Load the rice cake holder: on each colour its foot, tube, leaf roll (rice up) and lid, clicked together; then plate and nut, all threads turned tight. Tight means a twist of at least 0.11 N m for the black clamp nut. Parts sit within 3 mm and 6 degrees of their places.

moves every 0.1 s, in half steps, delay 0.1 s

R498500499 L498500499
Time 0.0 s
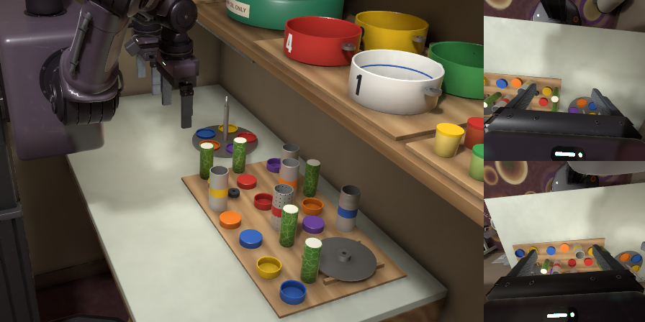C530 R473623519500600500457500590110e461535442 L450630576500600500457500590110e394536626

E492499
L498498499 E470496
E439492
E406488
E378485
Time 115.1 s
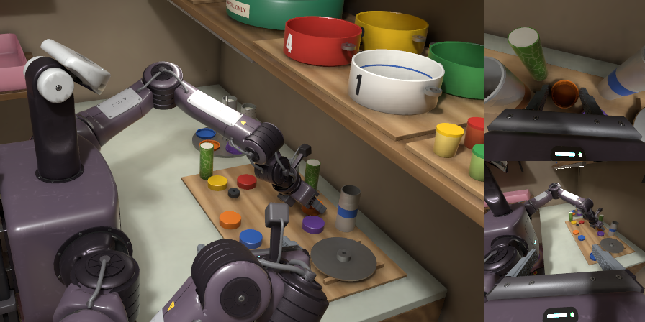C530 R508622411480536591598500522110e455641335 L559697551557571542559500419055e460623561

hold
hold
L497500500
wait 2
L497492500
L497480500
L499452502
L497426500
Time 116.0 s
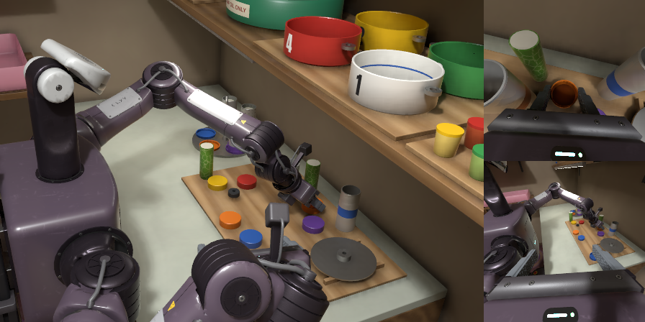C530 R508622411479536591598500522110e455641335 L559695551557571541559500419053e460622561

L497404500
L496398502
L496406505e487460487
L494422508501498498500e487468490
L483450522502496494500e481482505
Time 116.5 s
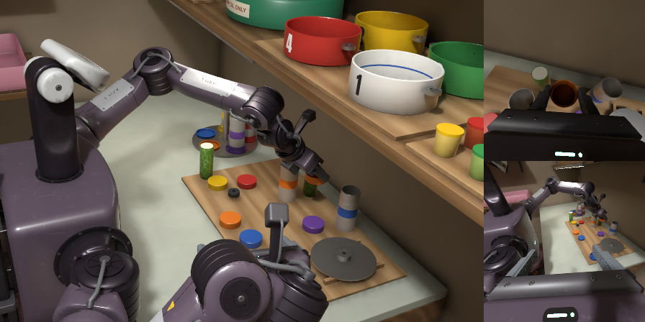C530 R507622411480536591598500522110e455641335 L559671551557571541559500419053e456613560

L470476543502492491500e469494524
L450490565503486490500e455500539
L431496578504482488500e443500545
L414496580504478488500e430488539
L403496577504476488500e426486534
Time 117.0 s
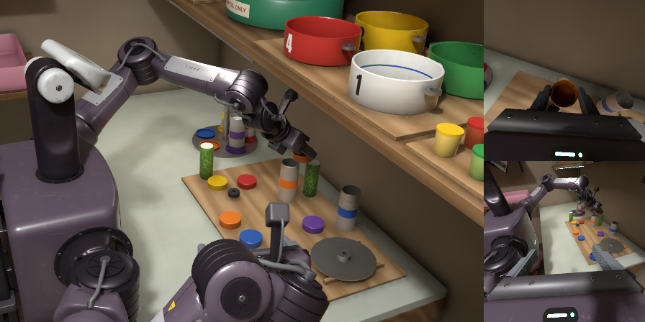C530 R508622411479536591598500522110e455641335 L548664564558565549566497425053e445610567

L399496573504476491500e425482526
L397500569503476492500e427490523
L395500568501476496500e427490517
L397500569500476500500e431496515
L401502573502476501500e435512519
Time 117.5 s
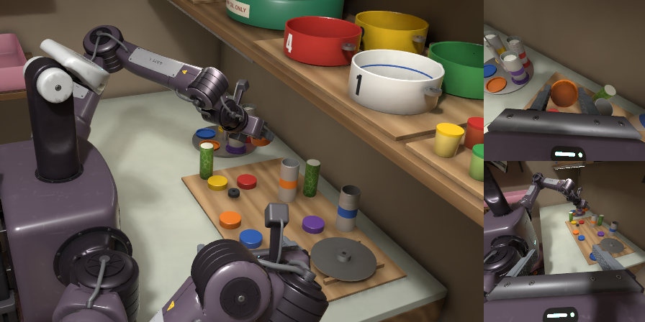C530 R507622411479536591598500522110e455640335 L521664584551558563581493441053e423607574

L406508580500474503500e439528524
L412528592496474505500e443540525
L422552602494476508500e449548524
L435580611492478511500e461560525
L448596614489480511500
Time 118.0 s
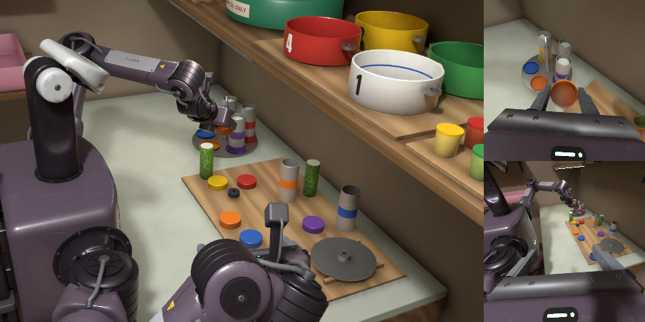C530 R507622411480536591598500522110e455640335 L496670607533562571592495462053e405615581

L464592600490482510500
L478574579491488508500e503544512
L488546549494494505500e503538510
L495522524e504520505
L500506507e503506502
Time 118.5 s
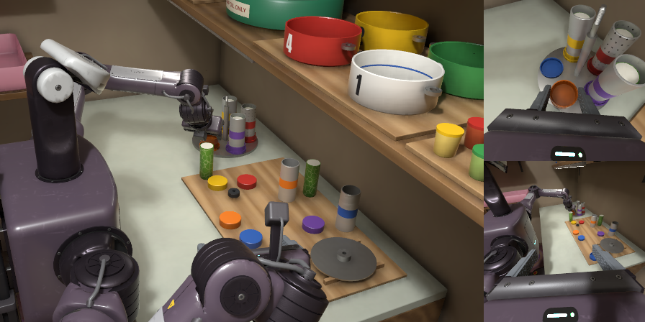C530 R508622411480536591598500522110e455641335 L487692631517571569597500475053e402629585

L500500500500500500500e504502501
hold
hold
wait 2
L500498497
hold
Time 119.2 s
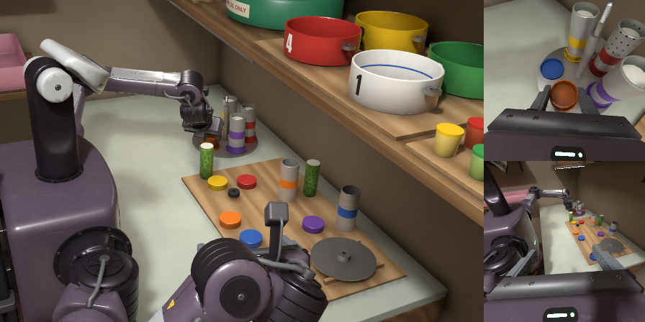C530 R507622411480536591598500522110e455641335 L487693632517571569597500475053e402630585

L500498497
hold
hold
hold
L498506499
L498512499
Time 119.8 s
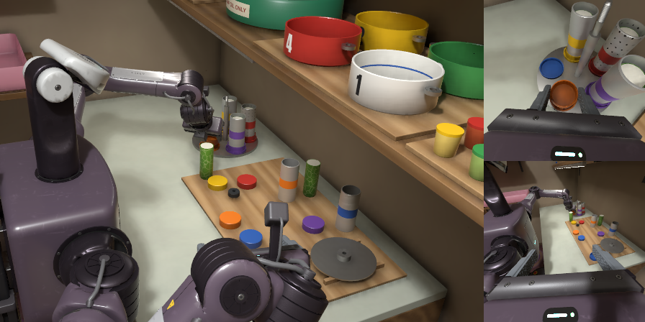C530 R507622411480536591598500522110e455641335 L487693631517571569597500475053e403629585

L498514499
L498514499
L498510499e500514503
L498504499
L497502500
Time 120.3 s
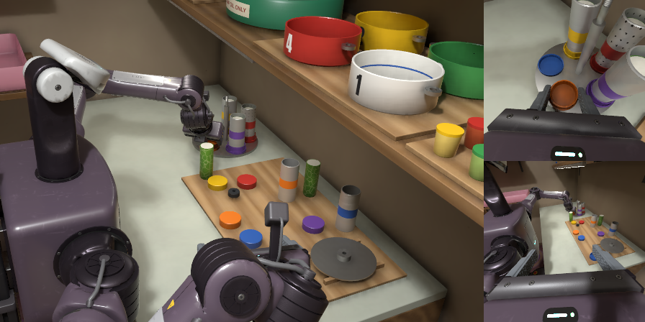C530 R507622411480536591598500522110e455640335 L487696631517571569597500475053e403631586

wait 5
L497500500
hold
hold
L497500500500500500512
hold
hold
hold
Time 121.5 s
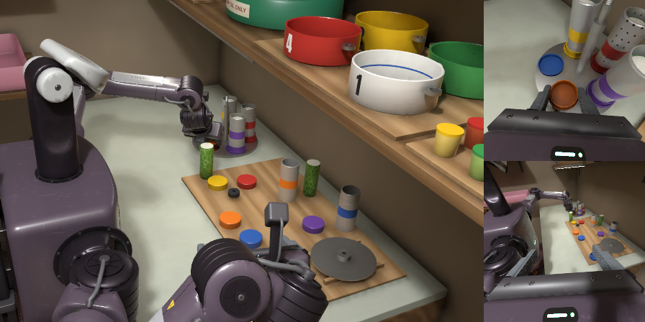C530 R507622411480536591598500522110e455640335 L487697631518571569597500475060e403632586

hold
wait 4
L498490499
L498476499498500499504
L498446499
L497418500
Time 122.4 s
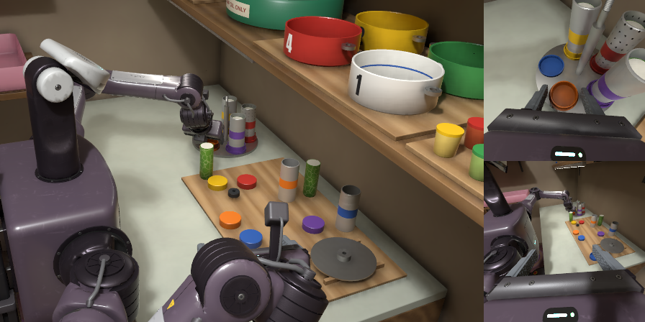C530 R507622411480536591598500522110e455640335 L487695631518571568597500475065e402632586

L498402499
L500400497e507460490
L502424491500502500500e506458489
L507450478499508502500e500466490
L516478449496520502500e495482494
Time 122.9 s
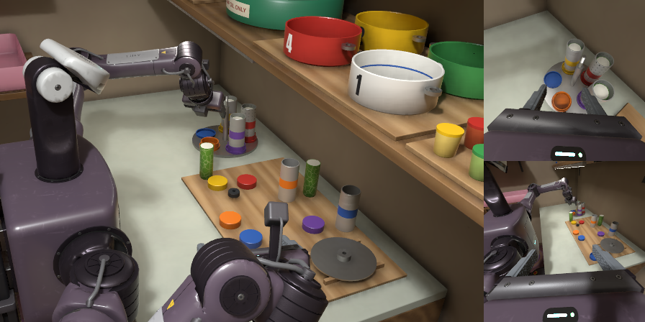C530 R507622411480536591598500522110e455640335 L488671631519571568597499474069e402624584

L529494419493532502500e490494497
L538500391492544504500e493500500
L545500368491552506500e498496499
L546500357490556507500e508488496
L549500351488558509500e519482495
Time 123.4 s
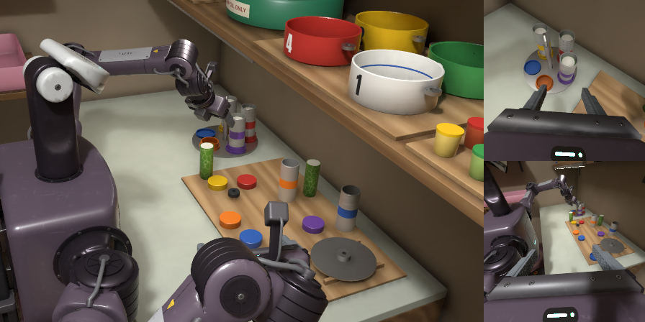C530 R507622411479536591598500522110e455640335 L496669607536576554583500444069e400622583

L549502351490558510500e530476493
L547502352492560511500e540472490
L546502351492560511500e548470486
L544506350493560512500e559468482
L543514352495558514500e571470479
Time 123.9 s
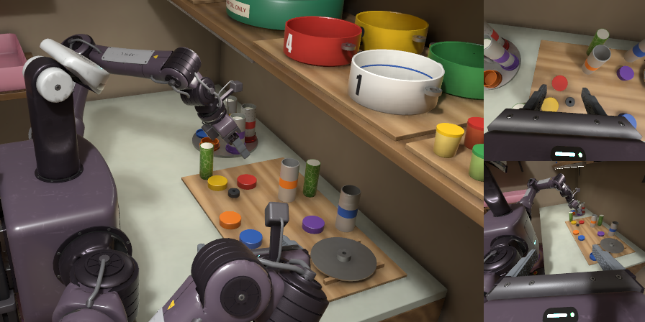C530 R507622411480536591598500522110e455640335 L510669566550584523542500409069e409615580

L543522352496558512500e581472474
L543530352497560513500e588478467
L540534352499560512500e596482457
L539536354500558513500
L540534355503558512500
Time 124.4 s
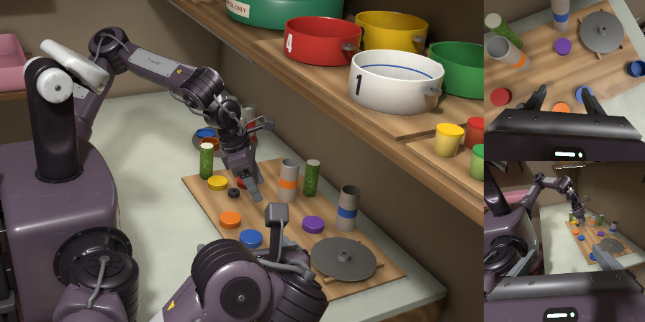C530 R508622411480536591598500522110e455641335 L522676526543590495487501401069e431607572

L539534356503560512500
L536534357504558511500e600498408
L534534363506556509500e591500394
L533534374507552508500e581508388
L528530398505542506500e562512402
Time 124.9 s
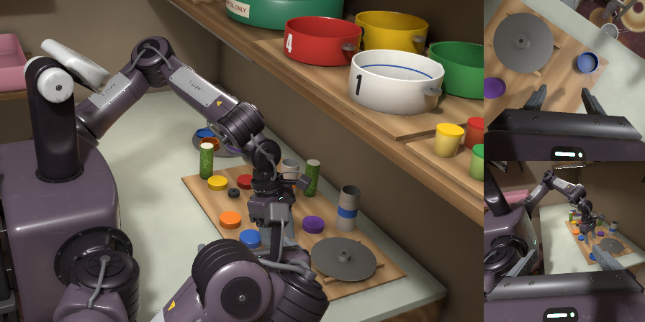C530 R508622411480536591598500522110e455641335 L534686487525595481437500422069e459605549

L520524425505532504500
L510516457502520501500
L503506480500508500500
L501500496
hold
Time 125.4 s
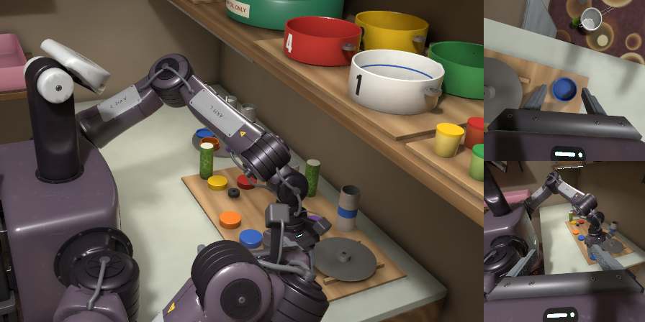C530 R508622411480536591598500522110e455641335 L539692469515597479419500441069e470608531

hold
hold
L497498500
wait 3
L497510500
L497522500500502500493
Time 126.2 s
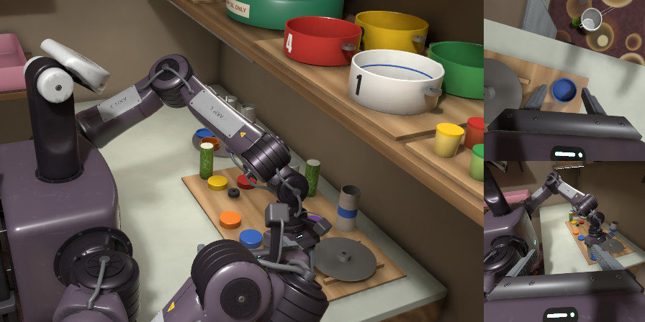C530 R508622411480536591598500522110e455641335 L539692469515597479419500441069e470608531

L497526500
L497518500
L497508500
hold
hold
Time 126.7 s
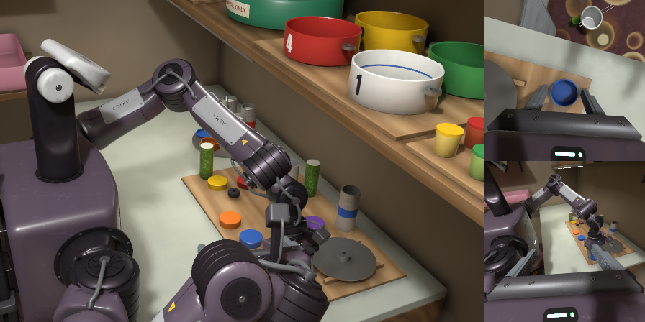C530 R508622411480536591598500522110e455641335 L539697469515597479419500442062e471610531

L496498502500500500482
hold
L499500502
hold
hold
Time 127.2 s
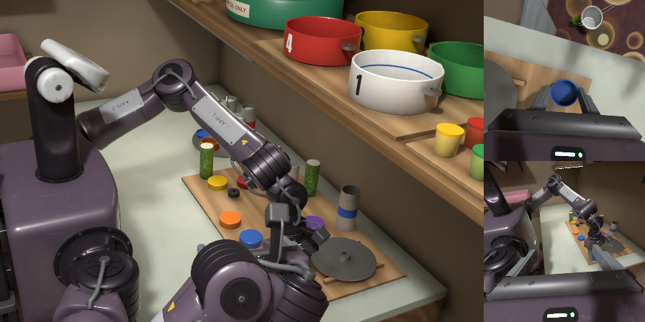C530 R507622411480536591598500522110e455641335 L539697469515597479419500442054e471610531

hold
L497490500
L496476502
L496454505498498499500
L493440515500496500500
L488454536500490500500
L481474561500484500500
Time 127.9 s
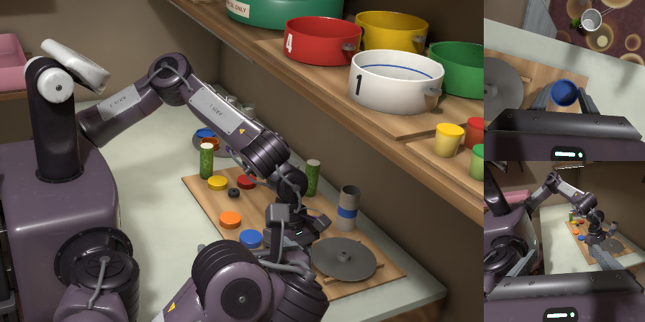C530 R508622411479536591598500522110e455641335 L539689470515597479420500440054e469606532

L472490592500476500500
L467496616500468500500
L462500629500464500500
L458500634500464500500e434500580
L458500637502464501500
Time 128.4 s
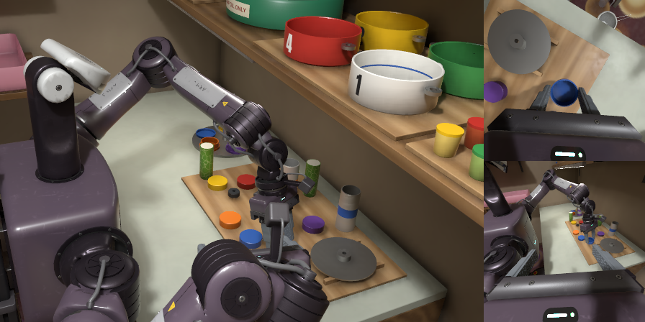C530 R508622411479536591598500522110e455641335 L531686496521596483437500422054e457605552

L460498635502462501500
L458498637500462500500
L460498638500462500500
L457500638502462501500e427514543
L458500637502464501500e430514535
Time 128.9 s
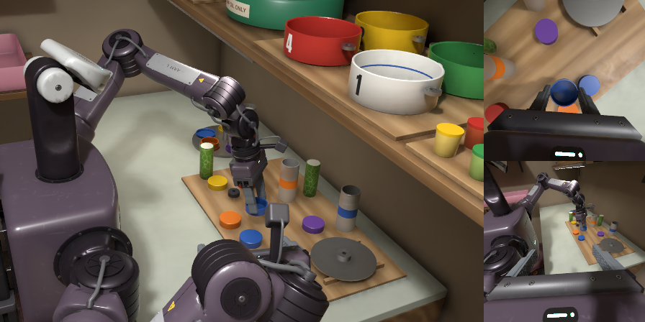C530 R507622411479536591598500522110e455641335 L520686534525596491468500405054e435608571

L458498637500464500500e436520531
L460500638500462500500e439522527
L459500640502462501500e449522521
L457500638502462501500e455522516
L458498637500462500500e463518512
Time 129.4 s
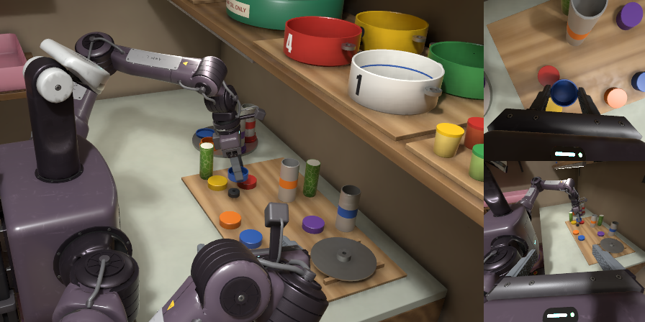C530 R507622411480536591598500522110e455640335 L508686571526597500503499400054e417614579

L458498637501462498500e473516509
L458498637503462500500e482512507
L458500637502462501500e495510504
L458498637502462501500e506506502
L458498637502462501500e518502499
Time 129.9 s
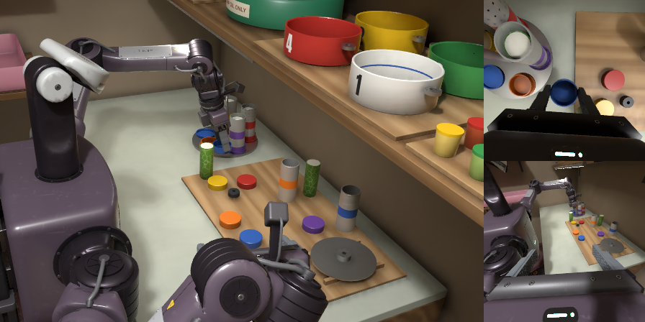C530 R507622411480536591598500522110e455641335 L497686609524597509539499408054e409618582

L461498634503464500500
L463498628503466500500
L470496605503472500500
L476500580503478500500
L487516550500486500500
